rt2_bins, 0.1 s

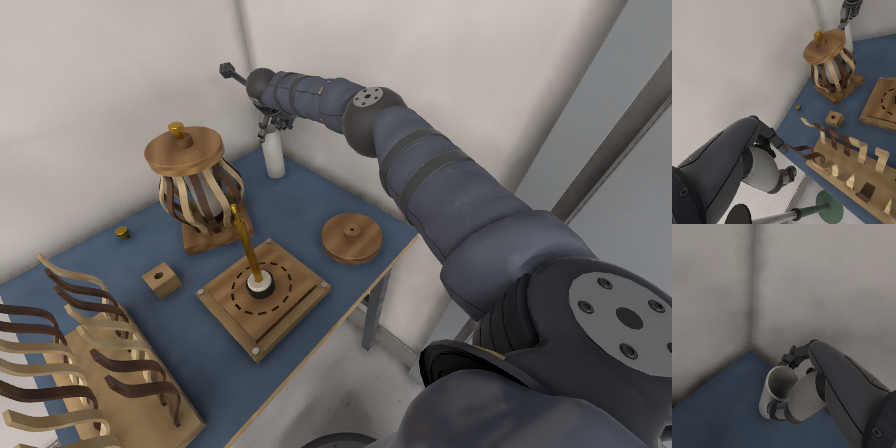R 816 -362 141, 33 18 -93, 48 -88 0, 51, tips 15 12 125, 24 77 126, 6 79 126, -10 40 66, -21 40 59. L 490 211 311, 0 0 -100, -95 32 0, 11, tips 15 -29 124, 15 -65 125, 6 -44 74, -10 -40 66, -22 -39 60. Base. Camera 113 -49 570, 53 -42 -73, -62 -79 0

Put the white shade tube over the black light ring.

0 128 128 128 128 128 128 125 128 128 128 128 126 128 128 128 128 128 128 128 128 128 128 128 128 128 128 128 128 226 128 128 128 128 128 128 128 128 128 128 128 128 128 128 128 128 128 128
